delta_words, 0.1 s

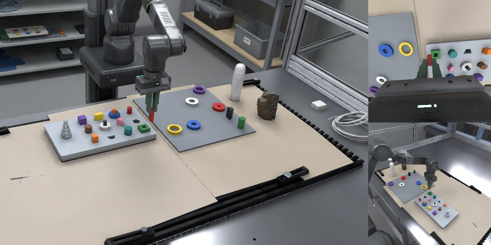R -29 783 1292, 1 100 0, -86 1 -51, 12. Base. Camera 1732, 6 54 84, 99 -10 0

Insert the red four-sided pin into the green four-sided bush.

R left 22 down 9 near 5 tipaway 0 close 12 B500500500
